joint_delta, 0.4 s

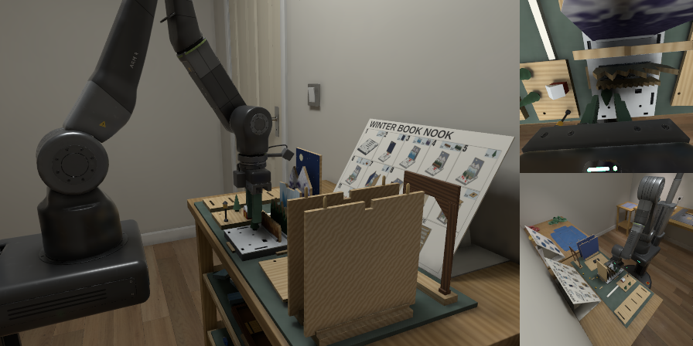R joints -10 36 111 1 33 10, 433 -1 65, -1 1 -100, -1 -100 -1, 27. Torso joints 483. Base. Camera 143 -770 377, 36 90 -24, 92 -38 -3

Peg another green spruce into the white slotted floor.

R476407473498619486500 B500500500
